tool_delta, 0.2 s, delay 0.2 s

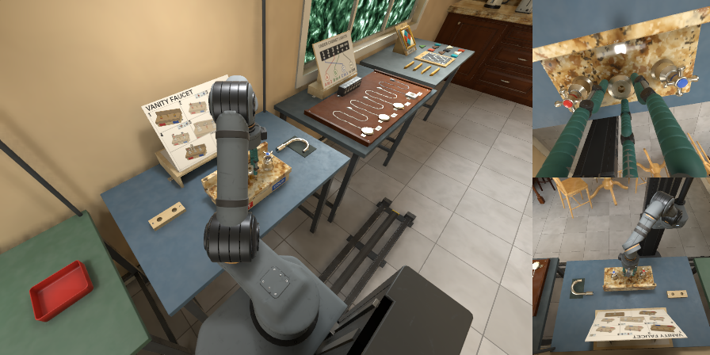R -68 661 650, 1 100 1, 26 -1 96, 51. Base. Camera 808, 0 74 67, 100 0 0

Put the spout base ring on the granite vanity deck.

R499501505500500500492
